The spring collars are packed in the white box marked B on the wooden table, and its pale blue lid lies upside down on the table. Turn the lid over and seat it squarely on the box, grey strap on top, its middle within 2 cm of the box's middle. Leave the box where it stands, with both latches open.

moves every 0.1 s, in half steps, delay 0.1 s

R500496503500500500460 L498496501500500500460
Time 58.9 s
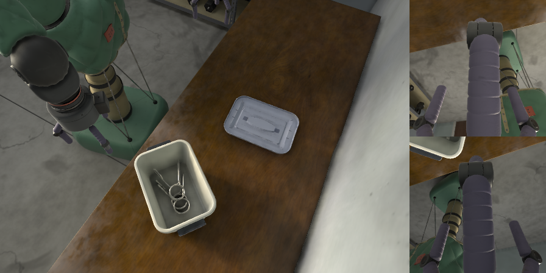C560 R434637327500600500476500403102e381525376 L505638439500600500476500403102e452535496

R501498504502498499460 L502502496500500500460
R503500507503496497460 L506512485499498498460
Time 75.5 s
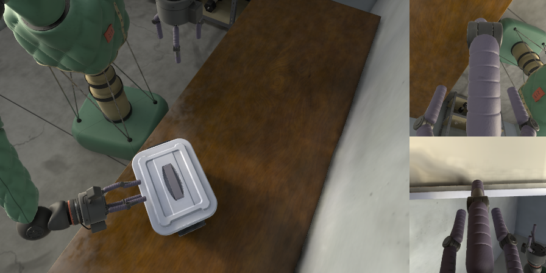C560 R454678304588527538453549574044e381597339 L482622387500600500414500448102e439544463

R460492486500500500540
R447476481500500500540
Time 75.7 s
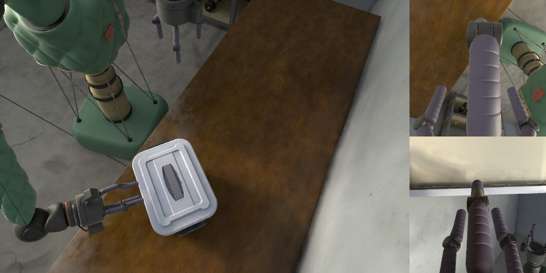C560 R452678303588527538453549574044e380598339 L482622387500600500414500448102e439544463

R438458478500500500540
R442438479500500500540
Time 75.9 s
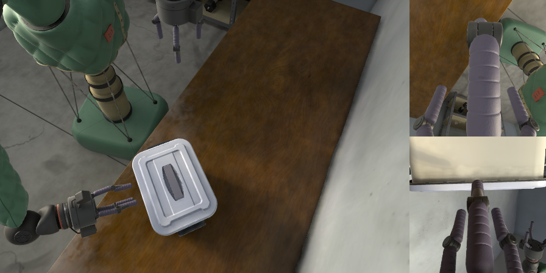C560 R447676301588527538453549574044e378598339 L482622387500600500414500448102e439544463

R452428482500500500540
R468432489500500500540
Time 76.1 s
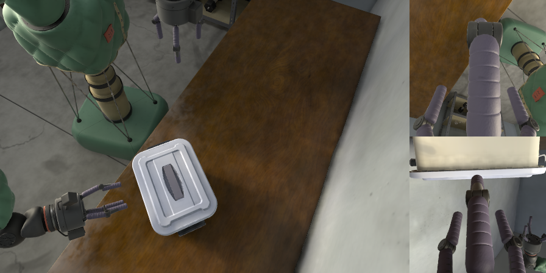C560 R442671299588527538453549574066e375595338 L482622387500600500414500448102e439544463

R479446493500500500527
R489466499
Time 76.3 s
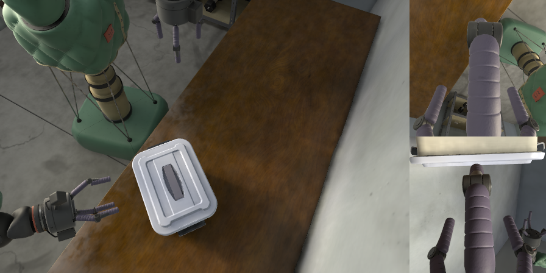C560 R440666298588527538453549574086e373590338 L482622387500600500414500448102e439544463

hold
hold
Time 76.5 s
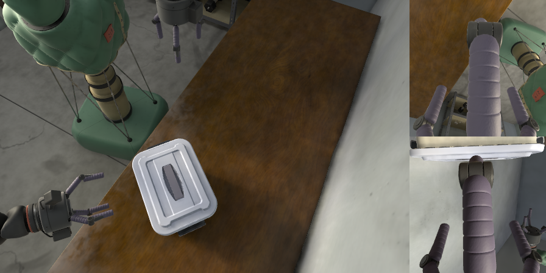C560 R439663297588527538453549574102e372587338 L482622387500600500414500448102e439544463

hold
hold
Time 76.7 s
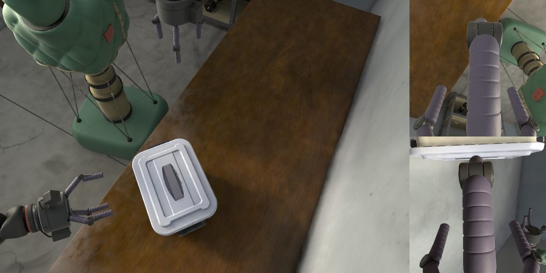C560 R439663297588527538453549574102e372587338 L482622387500600500414500448102e439544463

hold
hold
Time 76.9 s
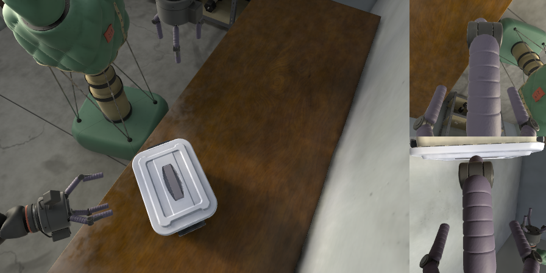C560 R439663297588527538453549574102e372587338 L482622387500600500414500448102e439544463

hold
hold
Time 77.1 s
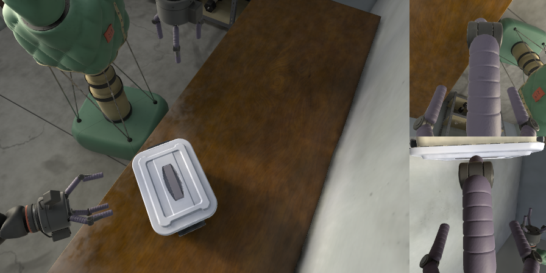C560 R439663297588527538453549574102e372587338 L482622387500600500414500448102e439544463

hold
hold
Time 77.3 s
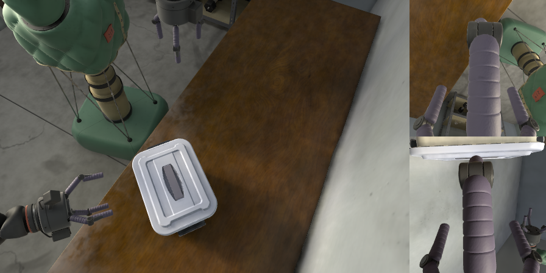C560 R439663297588527538453549574102e372587338 L482622387500600500414500448102e439544463

done
